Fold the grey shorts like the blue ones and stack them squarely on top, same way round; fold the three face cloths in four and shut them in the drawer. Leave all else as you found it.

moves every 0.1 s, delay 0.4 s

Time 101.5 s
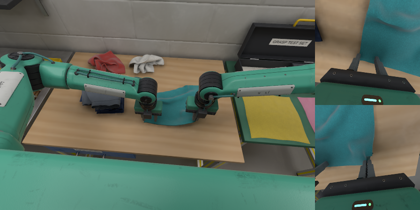C558 R544648325500600499599500489003e630563306 L492659329500600499600500493044e403582328 E505557

L500501499
L500502499
L500502499
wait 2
L500502499
L500502499500500500493
L501501499
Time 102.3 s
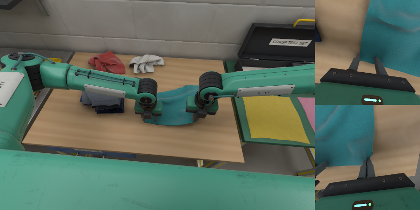C558 R544648325500600499599500489003e630563306 L492660329500600500600500493044e403582328 E505557

L502502499500500500494
L503502499
L502501499500500500494
L503501499
L503502499500500500495
L503502499
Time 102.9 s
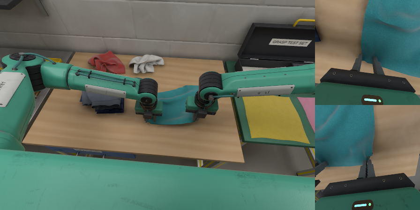C558 R544648325500600499599500489003e630563306 L493660329500600500600500493032e403583328 E505557

L502501499501500500494
L502502499
L502502499500500500494
L503502499
L502502499500500500495
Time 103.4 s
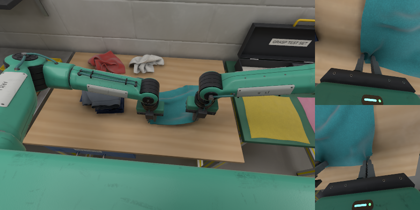C558 R544648325500600499599500489003e630563306 L495660329500600500600500493016e405583329 E505557

L502502499
L502502499
L502502499
L502502499
L502501499500500500490
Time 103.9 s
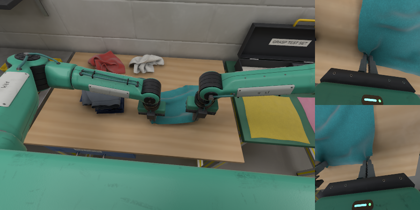C558 R544648325500600499599500489003e630563306 L496660329500600500600500493006e406583329 E505557

hold
L500502499
hold
hold
L500501499
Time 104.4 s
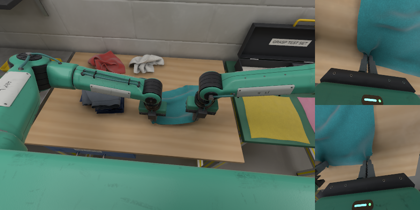C558 R544648325500600499599500489003e630563306 L497660329500600500600500493005e407583330 E505557

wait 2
R501498500 L500496500
R502497501 L499490500
R503494502500499500500 L499481501
R504492502 L499474502
R504489502501498500500 L499470502
R504486503 L500467502
R503483504 L500467503e499480504
R503480504 L500467504
